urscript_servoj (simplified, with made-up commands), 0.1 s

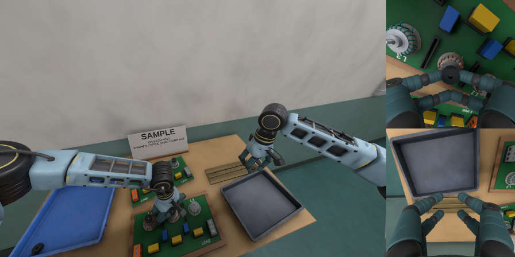R joints 72 72 -64 117 90 -101 -52, 415 -305 176, 0 0 -100, -10 100 0, 24, tips 19 -20 131, 19 20 131, -19 20 131, -19 -21 131. L joints 100 19 -119 109 -90 63 -146, 378 31 35, 1 0 -100, -59 81 0, 18, tips 19 17 107, 19 -17 108, -19 -4 107, -19 5 106. Torso joints 652. Base. Camera 140 -17 589, 80 -15 -58, -19 -98 0
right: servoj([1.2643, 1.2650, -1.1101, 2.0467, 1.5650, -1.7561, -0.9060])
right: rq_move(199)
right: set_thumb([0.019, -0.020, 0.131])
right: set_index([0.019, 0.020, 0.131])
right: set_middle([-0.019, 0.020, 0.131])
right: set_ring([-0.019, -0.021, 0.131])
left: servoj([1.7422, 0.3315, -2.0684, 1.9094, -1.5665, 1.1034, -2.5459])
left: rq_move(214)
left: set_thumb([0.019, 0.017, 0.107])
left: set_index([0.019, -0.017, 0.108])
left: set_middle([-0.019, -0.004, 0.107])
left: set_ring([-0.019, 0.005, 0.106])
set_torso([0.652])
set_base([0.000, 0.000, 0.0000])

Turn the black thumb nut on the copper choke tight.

right: servoj([1.2637, 1.2668, -1.1099, 2.0480, 1.5655, -1.7552, -0.9064])
right: set_index([0.019, 0.021, 0.131])
left: servoj([1.7421, 0.3279, -2.0642, 1.9049, -1.5615, 1.1069, -2.6523])
left: rq_move(247)
left: set_thumb([0.019, 0.003, 0.097])
left: set_index([0.019, 0.003, 0.090])
left: set_middle([-0.019, 0.013, 0.090])
left: set_ring([-0.019, -0.012, 0.089])
set_base([0.000, 0.000, -0.0002])
